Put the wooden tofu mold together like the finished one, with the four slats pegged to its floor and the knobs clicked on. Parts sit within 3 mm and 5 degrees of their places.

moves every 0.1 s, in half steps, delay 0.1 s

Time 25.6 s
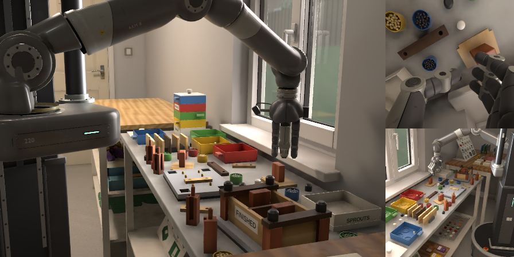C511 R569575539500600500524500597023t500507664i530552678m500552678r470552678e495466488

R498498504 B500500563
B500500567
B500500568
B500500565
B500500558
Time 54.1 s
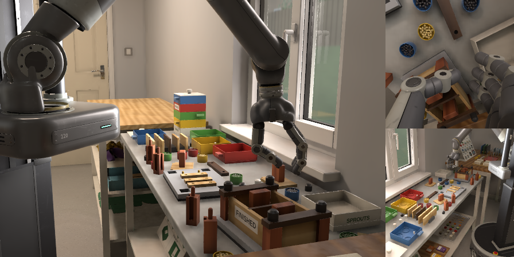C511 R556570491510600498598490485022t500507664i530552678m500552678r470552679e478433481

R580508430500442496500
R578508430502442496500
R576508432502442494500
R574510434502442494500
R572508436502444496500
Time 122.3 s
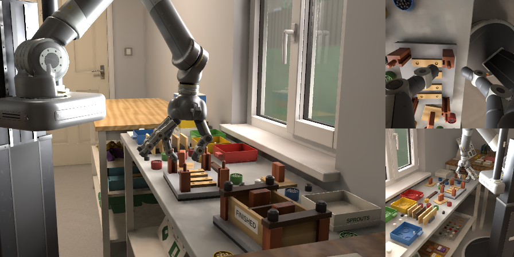C511 R494571523495600499403495476040t500467675i530624657m500531678r470624658e445433570

Rt500463506i500480515m500533505r500485511
Rt500450501i500472518m500550500r500479514
Rt500456496i500474515m500539497r500481511
Ri500484508m500527495
Rt500486495r500499499
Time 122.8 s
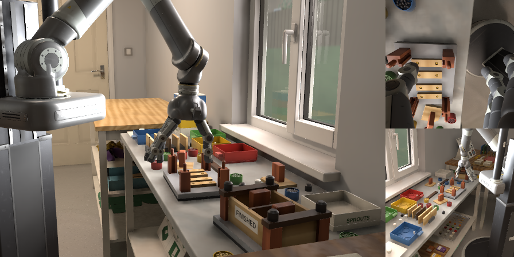C511 R494571523495600499403495476133t500422680i530598675m500578682r470597677e445433571

Rt500493498m500506498r500504497
Rr500506496
R500490502t500506499i500492500m500493499r500493498
R500472504t500512500i500487500m500488500r500489498
R498462516500494500500i500489499m500489499
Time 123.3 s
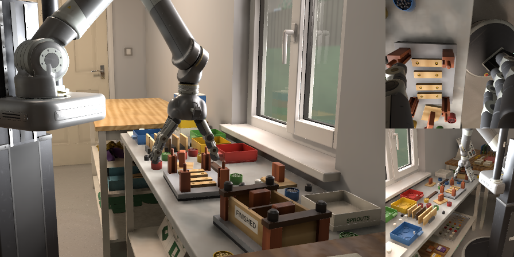C511 R494570524495600499403494476152t500409677i530589678m500588678r470589681e444432571

R496464536500480500500t500508499i500489499m500489499r500495497
R498474558500462500500t500507499i500488500m500489500r500491499
R498490582500442500500t500507499i500487500m500488500r500489499
R496502596500432500500t500507499i500487500m500487500r500489499
R495504604500430500500t500507500i500488500m500488500r500488500
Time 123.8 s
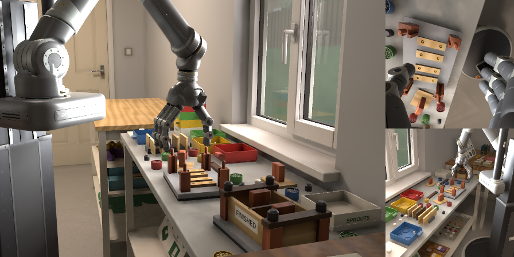C511 R494563536496600498413495450121t500424676i530568678m500568678r470571678e433426572

R497504608500430500500t500508500i500487500m500488500r500487500
R499506608500430500500t500509500i500487500m500488500r500487500
R499506610500430500500t500510500i500488500m500488500r500487500
R501506610502430500500t500511500i500488500m500488500r500487500
R501504610502430500500t500511500i500488500m500488500r500488500e490510524
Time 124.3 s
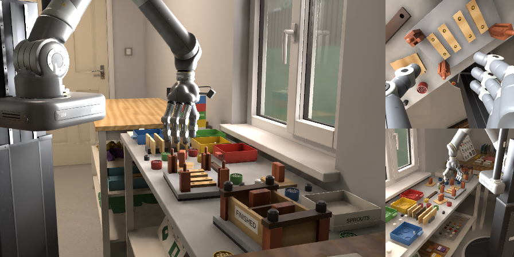C511 R493564566498600494464494407091t500435676i530548678m500549678r470552678e425425576

R501504612500430500500t500511500i500488500m500488500r500488500e490512528
R501506616500432500500t500511500i500488500m500488500r500488500
R501506616502432500500t500512500i500488500m500488500r500488500
R501504614502430500500t500512500i500488500m500488500r500488500
R499504616502430500500t500512500i500488500m500488500r500489500
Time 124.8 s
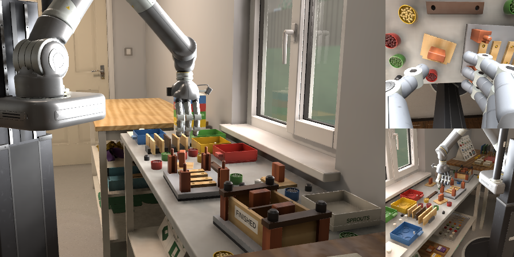C511 R494566597501600494530494405057t500451676i530530678m500531678r470533678e424429583

R499504618502432500500t500512500i500495500m500494500r500489500
R501504620502432500500t500512500i500495500m500495500r500496500
R499506622502430500500t500512500m500496500r500495500
R497506622502430498500t500512500m500497500
R495504622502430498500i500499500m500499500r500501500
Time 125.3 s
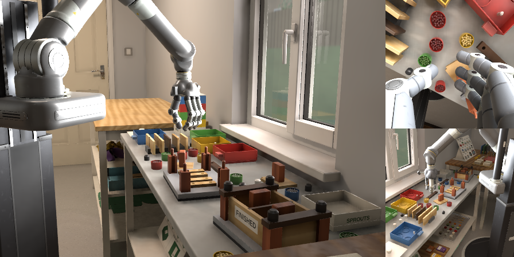C511 R494567630504600496583494444028t500468676i530519678m500520678r470521678e427436591

R495504624502430500500t500508498i500495499m500495499r500495499
R495506618502430500500t500503500i500499500m500499500r500499500e518550536
R495506608502426500500t500506498i500498499m500498499r500498499
R494516594502436500500t500515495i500494498m500493498r500494498
R496536572502462498500t500501500i500501500m500501500r500501500
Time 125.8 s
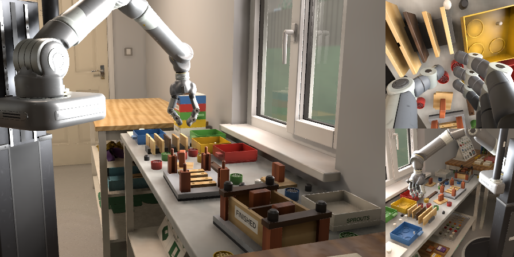C511 R492569663505600500599495510015t500478675i530516678m500516678r470518677e431449600

R496550550502482498500t500505498i500498499m500498499r500497499
R498548524t500494503i500504502m500505502r500503502
R500534506t500496502
R500516498i500503501m500503501
Rt500498501r500501500
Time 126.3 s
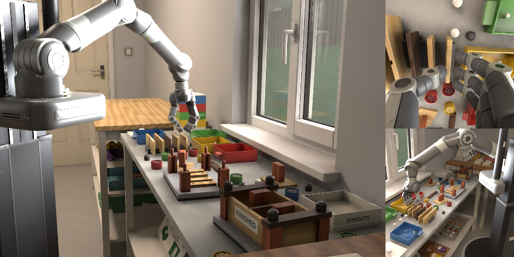C511 R492580675506600501596494529012t500482675i530516678m500517678r470517678e435461606

hold
hold
R500514500
R498528502
R498532502
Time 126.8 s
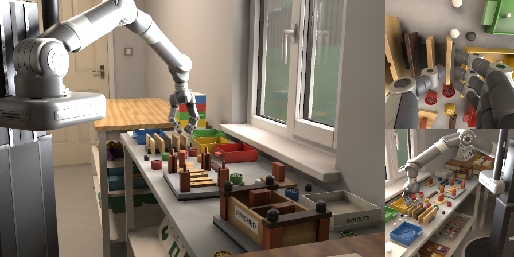C511 R492581675506600502596493528014t500480676i530518678m500518678r470518678e435462607

R500524502
R500512500
hold
hold
hold
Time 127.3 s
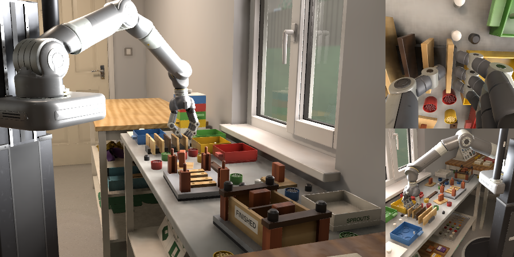C511 R492586675506600502596494528014t500480676i530518678m500518678r470518678e436465608

Rt500505500i500495500m500495500r500495500
hold
Ri500495500m500495500r500495500
Rt500499500i500495500m500495500r500495500
Rt500503499i500499499m500498499r500499499
Rt500509496i500497498m500497498r500497498
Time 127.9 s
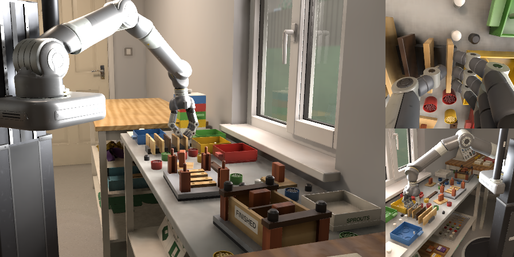C511 R492586675506600502596494528007t500483676i530513678m500513679r470513678e436465608

Rt500515494i500496498m500495498r500496498
Rt500515494i500494498m500494498r500494498
Rm500493497
R500500500i500493497r500493497
Rm500492497
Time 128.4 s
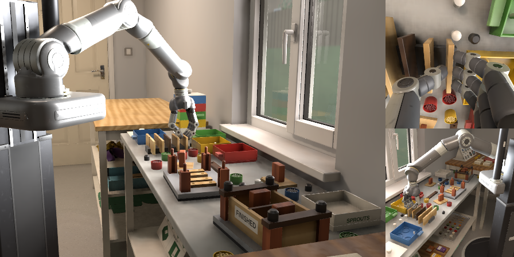C511 R492586675506600502596494528005t500485675i530513678m500513678r470513678e436465608

hold
hold
R500478500
R500454496
R502426482
R504414464500496502500
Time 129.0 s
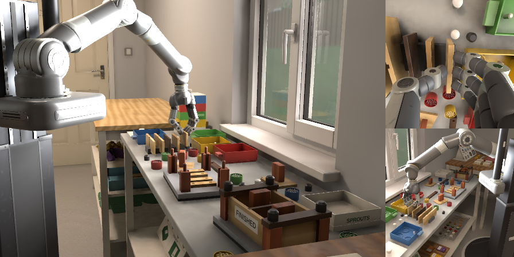C511 R492580675506600502596493528005t500485675i530513678m500513678r470513678e435462607

R508430436500474500500
R510458410500452500500
R511474394498448500500
R511478390498450500500
R507478392500452500500
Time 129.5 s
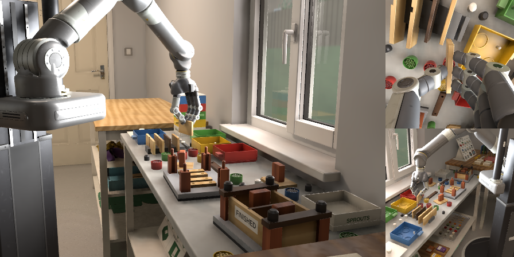C511 R494566653506600504581493558005t500485675i530513678m500513678r470513678e436442591

R507478390500452500500
R509478388500452500500
R509478390500454500500e500458426
R507478388498454500500
R505478388498452500500
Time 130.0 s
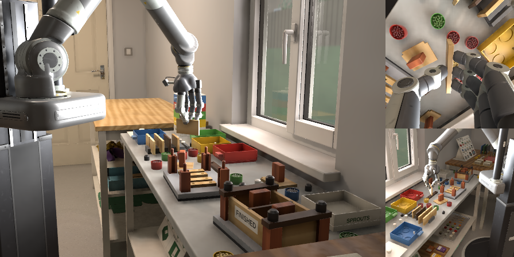C511 R496560623505600508547491588005t500485675i530513678m500513678r470513678e438427569

R507478386500452502500
R507478386500452502500
R505478388500452500500
R503480388500452500500
R503490390500452502500
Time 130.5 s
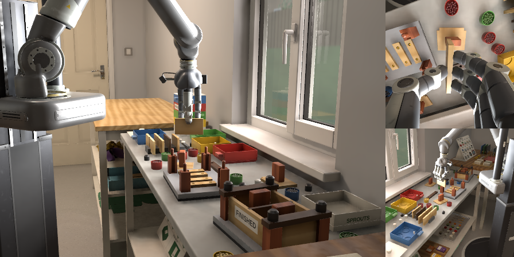C511 R497554592501600510503490599005t500485675i530513678m500513678r470513678e435419548

R501506400500454502500
R502538432500470500500
R502562468
R500560492
R500542498
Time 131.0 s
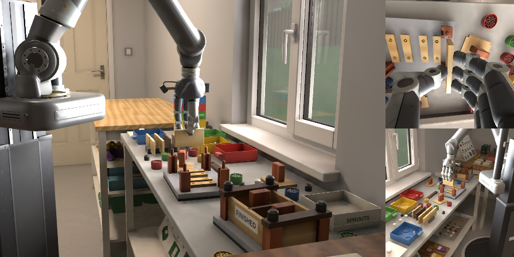C511 R498560573498599510476490597005t500485675i530513678m500513678r470513678e439419537

R498520498
R500506500
hold
hold
R498502500
R498504500
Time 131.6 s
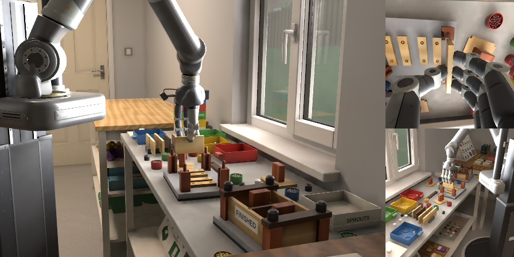C511 R498566573498600510477490597005t500485675i530513678m500513678r470513678e442421538

R500506500
R500506498
R500506498
R500506500
R500504500
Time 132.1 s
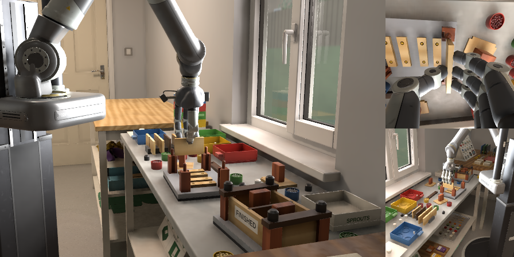C511 R497568573498600510477490597005t500485675i530513678m500513678r470513678e444422538

R500502500
Re498500510
hold
hold
R500512500
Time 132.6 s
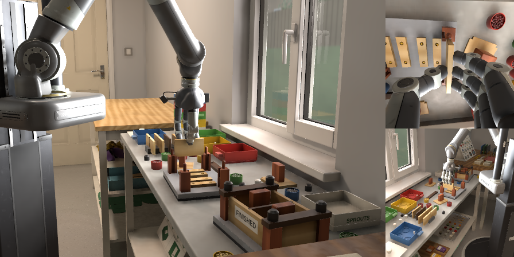C511 R497569573498600510477490597005t500485675i530513678m500513678r470513678e444422540

R500528500
R500536500
R500536500
R498536500
R498536500
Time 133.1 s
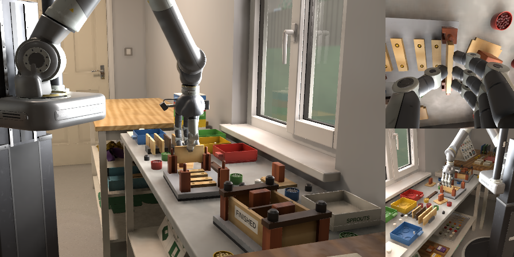C511 R497576573498600510477490597005t500485675i530513678m500513678r470513678e449426541

R500530500
R500520498
R500510498
hold
hold
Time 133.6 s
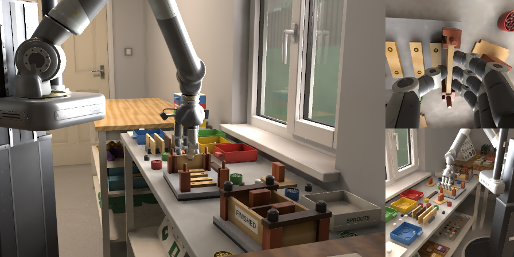C511 R497583573498600510477490597005t500485675i530513678m500513678r470513678e453429542

R500500500t500509496i500495498m500494497r500495498
Rt500503499i500498500m500498500r500498500
Rt500499500i500501500m500501500r500501500
Rt500498500i500502500m500502500r500502500
R500500500t500497500i500503500m500503500r500503500
hold
R500496500
R500478500i500501500m500502500r500501500
R498456504500498500500t500499500i500501500r500501500
R490438520500494500500i500501500
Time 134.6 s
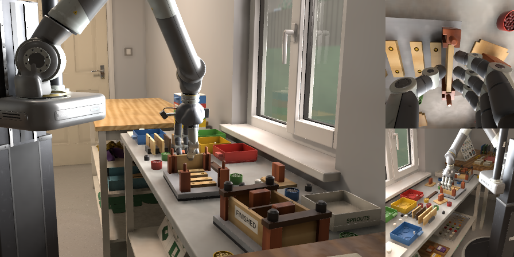C511 R497581573498600510477490597012t500481676i530517678m500517678r470517678e452428541

R480432542498488500500i500501500r500501500
R464454570498468500500
R452484592498448500500
R447502600498444500500
R447506604500446500500
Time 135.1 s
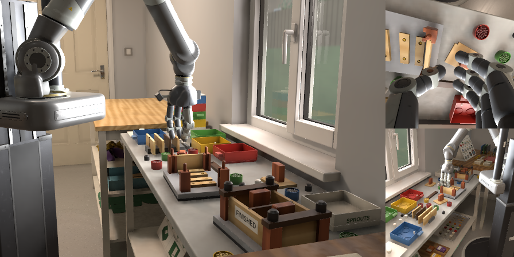C511 R490568587497600508454491588014t500480676i530518678m500518678r470518678e442422545

R447504604500448500500
R449504602500448500500e504518552
R451504602500448500500
R451504602500448500500
R453504600500450500500
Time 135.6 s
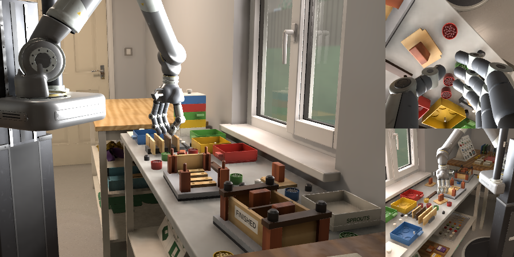C511 R476569616494600504417492555014t500480676i530518678m500518678r470518678e444426558

R453504600500450500500
R455504600500448498500
R457504602502448498500
R457504602502450500500
R459506600500450500500
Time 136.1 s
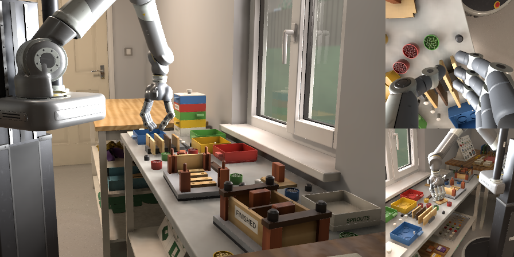C511 R463570643493600500401493509014t500480676i530518678m500518678r470518678e446435573

R466518588500454498500
R472532568502464498500
R484540540502480500500e498536538
R494540516e500524524
R500524502
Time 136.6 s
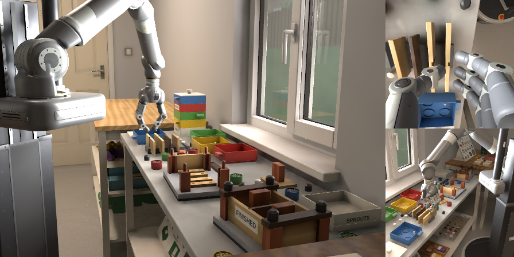C511 R455577664494600497404493472014t500480676i530518678m500518678r470518678e446448588

R500508498
hold
hold
R500514498
R500528496
